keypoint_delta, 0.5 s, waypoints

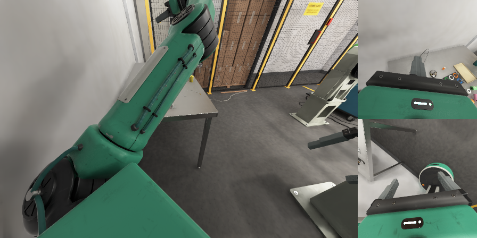R 414 294 173, -34 89 29, 69 45 -57, 110. L -99 -4 760, -87 40 28, 31 1 95, 0. Camera 1295, 0 64 77, 100 0 0

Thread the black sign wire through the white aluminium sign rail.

L499564501499500501499500501
